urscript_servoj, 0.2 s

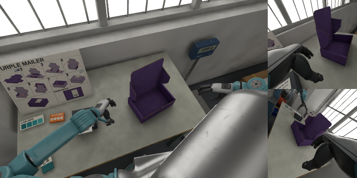R joints 39 84 -54 105 132 -40 -73, 412 -330 160, 13 22 -97, 46 85 26, 66, tips 15 6 125, 21 87 126, 4 87 125. L joints 29 68 -46 133 45 -48 62, 391 187 152, -6 -42 -90, -99 15 0, 74, tips 15 -2 124, 21 -91 125, 4 -92 125. Torso joints 350. Base. Camera 81 165 881, 51 -12 -85, -16 -99 5
servoj([0.6801, 1.4705, -0.9506, 1.8362, 2.3020, -0.6954, -1.2661]) # right
rq_move(79) # right
set_thumb([0.015, 0.006, 0.125]) # right
set_index([0.021, 0.087, 0.126]) # right
set_middle([0.004, 0.087, 0.125]) # right
servoj([0.5058, 1.1923, -0.7973, 2.3244, 0.7863, -0.8456, 1.0902]) # left
rq_move(58) # left
set_thumb([0.015, -0.002, 0.124]) # left
set_index([0.021, -0.091, 0.125]) # left
set_middle([0.004, -0.092, 0.125]) # left
set_torso([0.350])
set_base([0.000, 0.000, 0.0000])

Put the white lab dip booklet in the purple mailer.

servoj([0.6808, 1.4669, -0.9502, 1.8284, 2.3029, -0.7018, -1.2683]) # right
set_middle([0.004, 0.088, 0.126]) # right
servoj([0.5081, 1.1869, -0.7980, 2.3236, 0.7840, -0.8507, 1.0911]) # left
rq_move(57) # left
set_index([0.021, -0.090, 0.125]) # left
set_base([0.000, 0.032, -0.0574])
